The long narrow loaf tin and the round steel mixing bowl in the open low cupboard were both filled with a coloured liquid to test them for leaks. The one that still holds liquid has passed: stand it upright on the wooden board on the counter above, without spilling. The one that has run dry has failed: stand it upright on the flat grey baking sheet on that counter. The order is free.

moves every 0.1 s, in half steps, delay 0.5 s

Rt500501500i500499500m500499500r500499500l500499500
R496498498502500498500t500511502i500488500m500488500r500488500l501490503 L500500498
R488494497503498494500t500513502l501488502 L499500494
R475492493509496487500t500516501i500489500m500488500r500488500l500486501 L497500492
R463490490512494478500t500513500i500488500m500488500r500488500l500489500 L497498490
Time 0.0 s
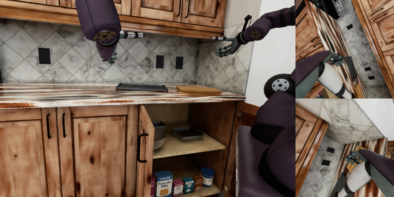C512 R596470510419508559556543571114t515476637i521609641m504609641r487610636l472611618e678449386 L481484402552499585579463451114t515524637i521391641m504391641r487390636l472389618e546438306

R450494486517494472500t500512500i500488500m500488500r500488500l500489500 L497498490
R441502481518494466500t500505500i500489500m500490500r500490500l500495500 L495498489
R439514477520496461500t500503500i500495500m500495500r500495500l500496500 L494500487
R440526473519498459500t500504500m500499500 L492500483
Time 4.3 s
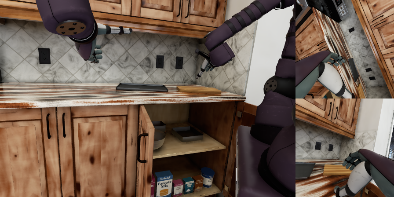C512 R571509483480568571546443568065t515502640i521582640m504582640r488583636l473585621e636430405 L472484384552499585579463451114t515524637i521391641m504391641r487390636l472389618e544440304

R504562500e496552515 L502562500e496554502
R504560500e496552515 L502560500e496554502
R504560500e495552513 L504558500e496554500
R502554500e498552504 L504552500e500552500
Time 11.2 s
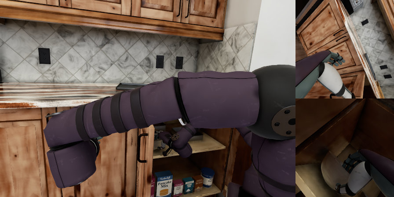C512 R520631511468567567455427551043t515510640i521569640m504568640r488569636l473573621e612547484 L472554384552499585579463451114t515524637i521391641m504391641r487390636l472389618e544510304

Rt500505500i500495500m500495500r500495500l500495500
Rt500505500i500495500m500495500r500495500l499500500
Rt500505500i500495500m500495500r500495500l500501500
Rt500505500i500495500m500495500r500495500
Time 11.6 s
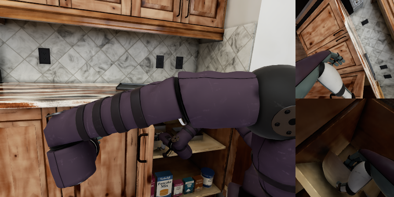C512 R521632511468567567455427551031t515515640i521562640m504562640r488563636l473566621e611548484 L472554384552499585579463451114t515524637i521391641m504391641r487390636l472389618e544510304

Rt500506500i500499500m500495500r500495500
Rt500506500i500501500m500495500r500499500
Rt500506500m500495500r500500499
Rt500505500
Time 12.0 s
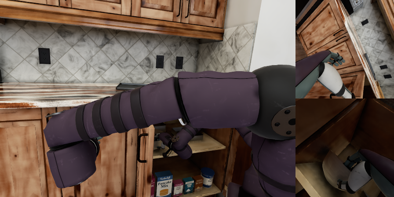C512 R521632511468567567455427551017t515523640i521555641m504554640r488555636l472563621e611548484 L472554384552499585579463451114t515524637i521391641m504391641r487390636l472389618e544510304

Rt500502500m500500499
Rt501511496i499493497m500496497r500498499l500498499
R500498500t502522492i499487495m500493496r501497499
Rt503530487i499483492m501490495r501495498l500498499
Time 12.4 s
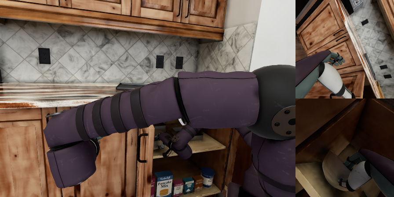C512 R521632511468567567455427551006t515530640i521554641m504548641r487552637l473564621e611548484 L472554384552499585579463451114t515524637i521391641m504391641r487390636l472389618e544510304

hold
Rm500490495
R500492500t501528488
R502488500
R502480500
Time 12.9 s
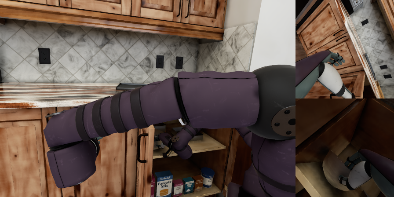C512 R521632511468567567455427551001t516534639i521552640m504547640r487552636l473563621e611548484 L472554384552499585579463451114t515524637i521391641m504391641r487390636l472389618e544510304

R502476498
R500472498
R500470498
R500472498504500502500
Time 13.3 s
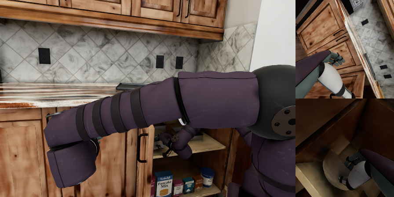C512 R520632511468568566455428552000t517535639i522551640m503546641r488552636l473562620e612548484 L472554384552499585579463451114t515524637i521391641m504391641r487390636l472389618e544510304

R502476498t500528488i497484492m502489494
hold
R502492500
hold
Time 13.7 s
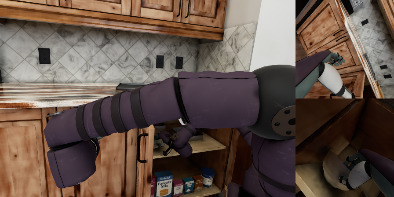C512 R521629511468568566455428552000t517535639i522551640m503546641r488552636l473562620e612546483 L472554384552499585579463451114t515524637i521391641m504391641r487390636l472389618e544510304

hold
hold
hold
R500494498
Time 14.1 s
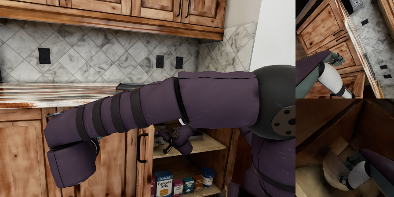C512 R521626511468567567455427551000t517535639i521551640m504546641r488552636l473562620e613543481 L472554384552499585579463451114t515524637i521391641m504391641r487390636l472389618e544510304

hold
hold
R500496500t499528488m501489493l501499500
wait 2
R505486493
R510474485
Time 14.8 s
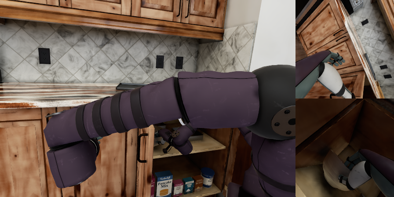C512 R520625511468567567455427551000t517535639i521551640m504546641r488552636l473562620e613543481 L472554384552499585579463451114t515524637i521391641m504391641r487390636l472389618e544510304

R521452471502502502500e516464480
R528434460502504502500e522448467
R538416445502506502500e528428450
R542404433e530414432
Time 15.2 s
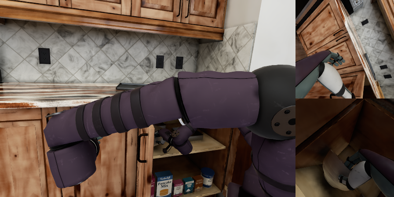C512 R520625511468567567455427551000t517535639i521551640m506546641r488552636l473563620e613542481 L472554384552499585579463451114t515524637i521391641m504391641r487390636l472389618e544510304

R545400420502506500500e532406418
R546400414502506500500e533406405
R545406406502506500500e532412397
R546412400502506500500
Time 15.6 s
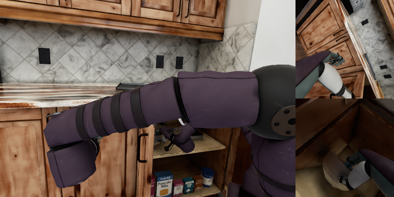C512 R523619507468567567455427552000t517535639i521551640m506546641r488552636l473563620e615537478 L472554384552499585579463451114t515524637i521391641m504391641r487390636l472389618e544509304

R544420394502506500500t498528488r500495498
R541426388502506502500
R538434383502506502500
R538442377
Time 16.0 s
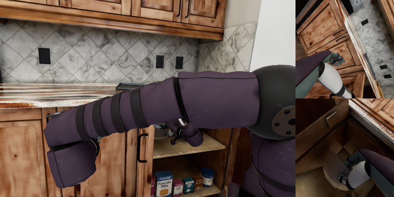C512 R531601493471567568457427553000t517534639i521551640m506546641r488552636l473563620e623517460 L472554384552499585579463451114t515524637i521391641m504391641r487390636l472389618e544510304

R535450373502504500500
R533454371e529482424
R531458369e524490445
R529458372e532488428
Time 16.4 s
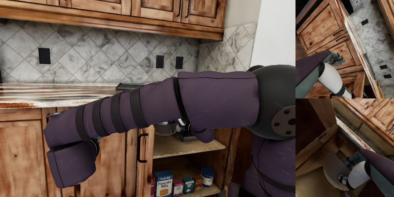C512 R539588475473567569459427554000t516534639i521551640m506546641r487552636l473563620e628505439 L472554384552499585579463451114t515524637i521391641m504391641r487390636l472389618e544510304

R528454376500498500500e552494415
R527446388502494500500e567500422
R525438408500490500500e586510443
R522430431500490500500e593518467
